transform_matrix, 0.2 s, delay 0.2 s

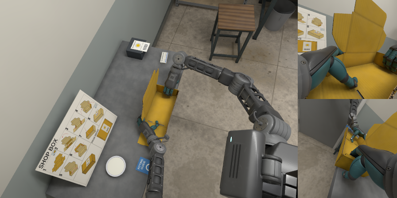R 506 -472 826, 2 7 -100, 17 98 8, 32, tips 15 27 124, 21 73 125, 4 75 125, -13 77 122. L 575 -253 821, 11 -78 -61, -92 15 -36, 68, tips 24 -6 121, 21 -89 125, 4 -89 125, -12 -89 122. Base. Camera 347 133 1973, 22 -40 -89, -94 -34 -8
right matrix: -0.986 0.166 0.022 0.506 0.167 0.983 0.073 -0.472 -0.009 0.075 -0.997 0.826; gripper: 0.032; thumb: 0.015 0.027 0.124; index: 0.021 0.073 0.125; middle: 0.004 0.075 0.125; ring: -0.013 0.077 0.122
left matrix: -0.376 -0.920 0.111 0.575 -0.601 0.151 -0.785 -0.253 0.705 -0.362 -0.610 0.821; gripper: 0.068; thumb: 0.024 -0.006 0.121; index: 0.021 -0.089 0.125; middle: 0.004 -0.089 0.125; ring: -0.012 -0.089 0.122
base: 0.000 0.000 0.000

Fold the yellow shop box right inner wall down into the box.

right matrix: -0.998 0.053 0.014 0.510 0.054 0.996 0.066 -0.472 -0.011 0.067 -0.998 0.824; gripper: 0.038; thumb: 0.015 0.020 0.124; index: 0.021 0.074 0.126; middle: 0.004 0.072 0.126; ring: -0.013 0.073 0.121
left matrix: -0.404 -0.906 0.127 0.572 -0.615 0.166 -0.771 -0.251 0.677 -0.390 -0.624 0.806; gripper: 0.074; thumb: -0.007 0.002 0.117; index: 0.022 -0.086 0.126
